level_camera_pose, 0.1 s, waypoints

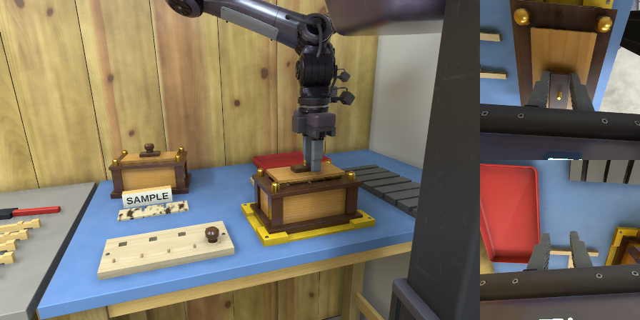R 241 181 940, 0 100 0, 39 0 -92, 27. L 157 217 660, 0 100 -1, 25 -1 -97, 27. Base. Camera 351, -1 29 96, 100 4 0
R560545485500600500539500408027 L539554415500600499525499403027 B500500500

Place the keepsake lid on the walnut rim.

R560545485501600500539500408027 L539556415500600500526500403000
